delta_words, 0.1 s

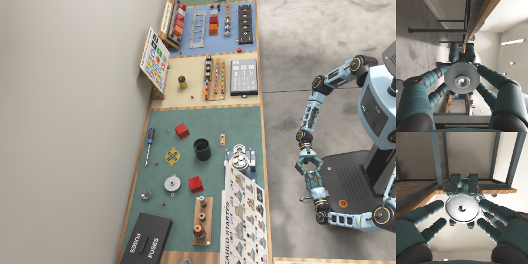R 341 1478 767, -5 -2 -100, 100 0 -5, 54, tips 19 -36 120, 19 35 121, -19 34 120, -19 -36 122. L 340 1478 752, -10 0 100, 0 -100 0, 48, tips 19 33 130, 19 -32 131, -19 -32 131, -19 34 131. Base. Camera 2124, -13 80 59, 99 16 0

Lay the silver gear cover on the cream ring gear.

R left 5 away 42 tipaway 0 open 3t500498501i500502500m500503500r500499499 L right 0 close 15t500486497i500521495m500523494r500477494 B500500500
